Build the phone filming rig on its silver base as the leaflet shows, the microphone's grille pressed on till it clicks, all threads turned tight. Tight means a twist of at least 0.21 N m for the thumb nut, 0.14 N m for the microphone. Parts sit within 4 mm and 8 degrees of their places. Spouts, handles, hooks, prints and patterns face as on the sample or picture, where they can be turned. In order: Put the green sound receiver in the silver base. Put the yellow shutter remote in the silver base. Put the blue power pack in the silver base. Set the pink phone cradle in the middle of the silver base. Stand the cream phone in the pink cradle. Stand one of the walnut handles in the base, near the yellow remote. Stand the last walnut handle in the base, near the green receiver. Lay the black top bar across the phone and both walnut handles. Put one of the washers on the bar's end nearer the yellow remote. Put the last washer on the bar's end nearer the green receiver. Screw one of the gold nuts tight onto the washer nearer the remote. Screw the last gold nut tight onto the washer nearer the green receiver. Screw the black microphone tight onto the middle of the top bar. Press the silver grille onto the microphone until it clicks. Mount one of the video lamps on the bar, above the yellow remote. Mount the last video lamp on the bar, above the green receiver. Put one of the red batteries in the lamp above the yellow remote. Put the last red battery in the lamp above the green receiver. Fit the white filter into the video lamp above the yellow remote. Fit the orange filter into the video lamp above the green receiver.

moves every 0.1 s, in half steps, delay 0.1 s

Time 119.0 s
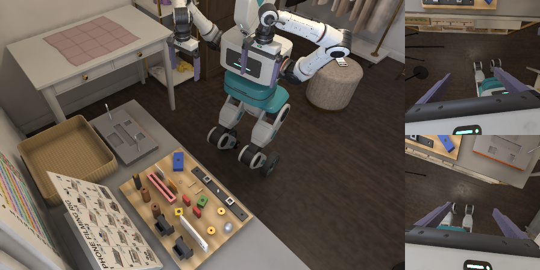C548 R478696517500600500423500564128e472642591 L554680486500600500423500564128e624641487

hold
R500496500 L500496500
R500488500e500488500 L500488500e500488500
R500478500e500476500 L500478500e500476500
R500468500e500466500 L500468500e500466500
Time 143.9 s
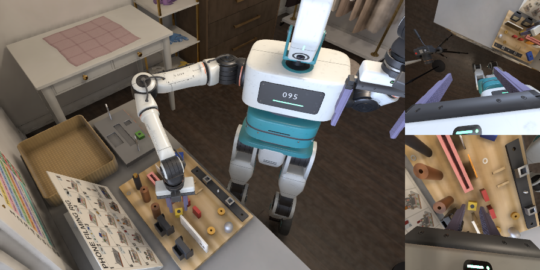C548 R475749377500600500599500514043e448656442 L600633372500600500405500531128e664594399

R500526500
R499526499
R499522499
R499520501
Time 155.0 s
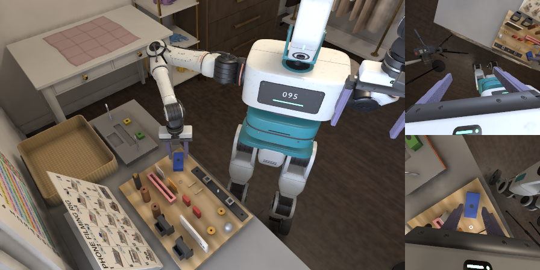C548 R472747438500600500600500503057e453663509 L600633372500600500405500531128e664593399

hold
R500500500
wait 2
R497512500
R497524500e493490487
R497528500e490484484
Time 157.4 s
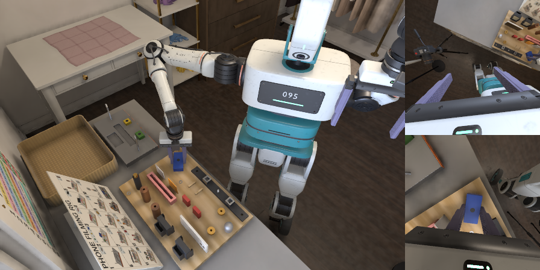C548 R471756438500600500600500503044e451661505 L600633372500600500405500531128e664593399

R500468500
R497444500
R493422501500498500500
R483408508501494499500
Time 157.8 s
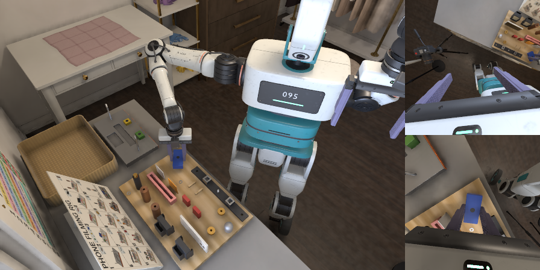C548 R471747438500600499600500503044e454661510 L600633372500600500405500531128e664593399

R467406515503492500500
R446418525501486501500
R426434533500482500500
R412456539500480500500e528516534
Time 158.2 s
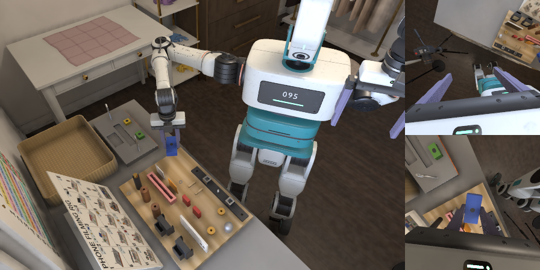C548 R461728442500600500599500512044e460663519 L600633372500600500405500531128e664593399

R405476543501478501500e520514520
R400490544501476501500e514506514
R400496544501476501500e508502509
R400498544500476503500e504498504
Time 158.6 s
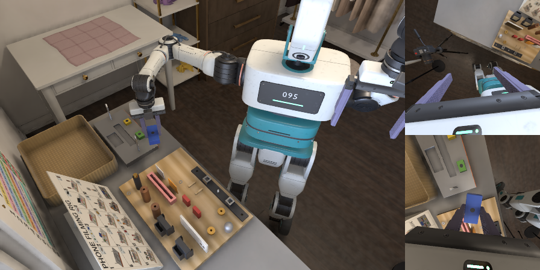C548 R441723451501600500596499528044e463665523 L600633372500600500405500531128e664593399

R399498545500474503500e499496499
R399498545501474501500e492494491
R399500543501476501500e486492486
R403506541500478503500e485492484
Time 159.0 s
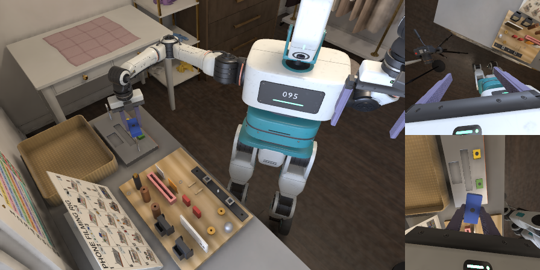C548 R419722461502600500589499546044e462664521 L600633372500600500405500531128e664593399

R410514537501478504500e483496480
R423526533501480504500
R435538527500484503500
R449548522501488501500
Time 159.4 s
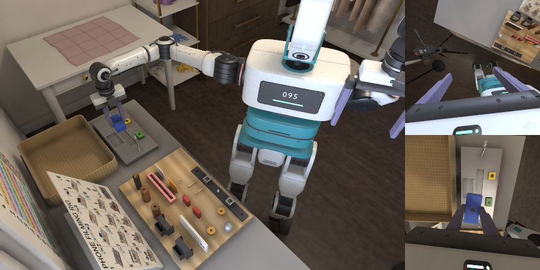C548 R401727469501600499581500559044e458663517 L600633372500600500405500531128e664593399

R462552515503492503500
R473552510503494503500
R482550507500496503500
R490548504e496510493
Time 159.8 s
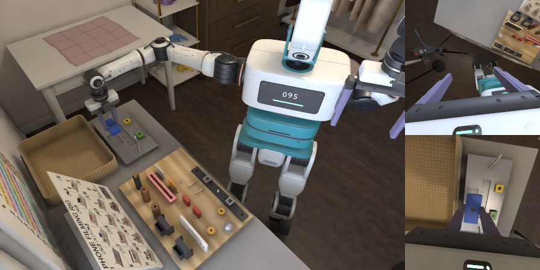C548 R393738472500600500577500564044e455662513 L600633372500600500405500531128e664593399

R494544503500498500500
R497538500
R500536500
R500532500
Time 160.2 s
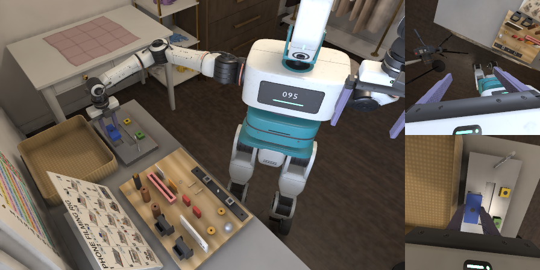C548 R392748473500600500576500565044e454663511 L599633372500600500405500531128e664593399

R499528501
R500516500
hold
hold
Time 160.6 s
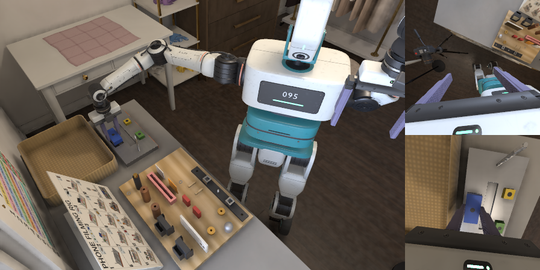C548 R392753473500600500576500565044e454663510 L599633372500600500405500531128e664593399

hold
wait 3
R500502500
R501504499
R501508499
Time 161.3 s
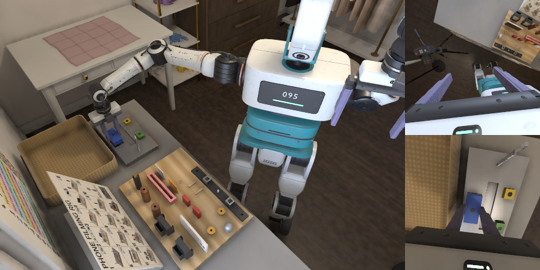C548 R392753473500600500576500565044e454663510 L600633372500600500405500531128e664593399

R501510499
R500510500
R500510500
R500510500500502500500
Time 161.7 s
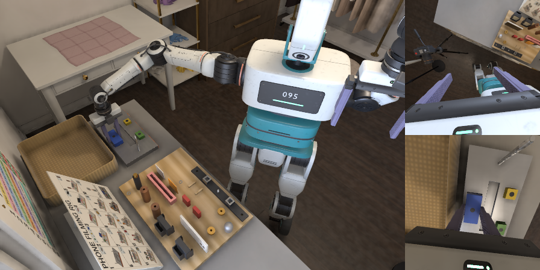C548 R392755472500600500576500565044e453663509 L600633372500600500405500531128e664593399

R501510501
R500506500
hold
hold
hold
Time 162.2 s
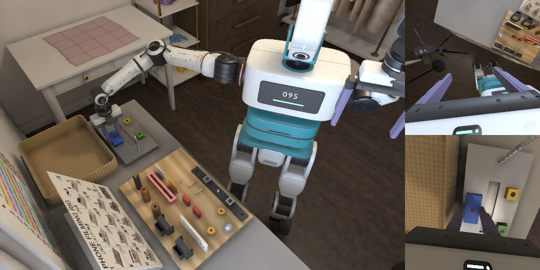C548 R392757473500600500577500564044e453663508 L600633372500600500405500531128e664593399

R500502500500500500510
R500502500500500500507
hold
hold
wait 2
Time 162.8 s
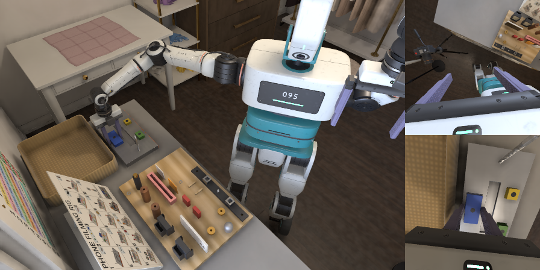C548 R392757472500600500577500564051e453663508 L600633372500600500405500531128e664593399

R500492500
R500478500
R500460500
R500442500e511504517
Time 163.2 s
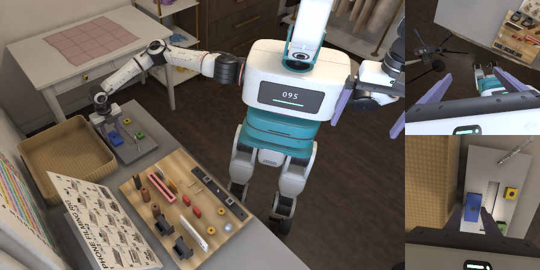C548 R392752472500600500577500564051e454662510 L600633372500600500405500531128e664593399

R504426496e514506520
R511412489
R523412475
R537422458
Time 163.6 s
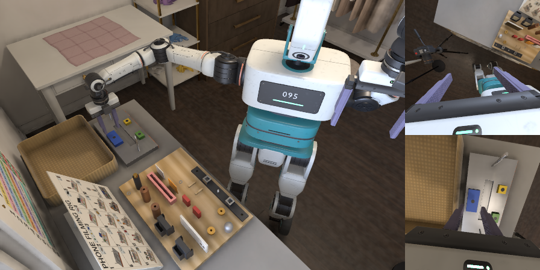C548 R395734470500600500577500564051e456662514 L600633372500600500405500531128e664593399

R550442445
R562464434e500500500
R566484427499498499500e494504491
R567498423e490504484
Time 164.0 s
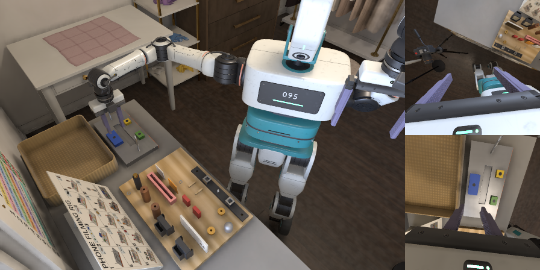C548 R406725458499600500577500564051e456662514 L600633372500600500405500531128e664594399

R569506424
R569508424
R569510424501498499500
R569510424
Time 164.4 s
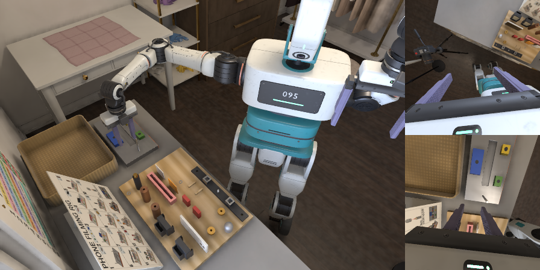C548 R423727439499600500576500565051e453661508 L600633372500600500405500531128e664593399

R567510426
R567508426
R569508424
R569510424
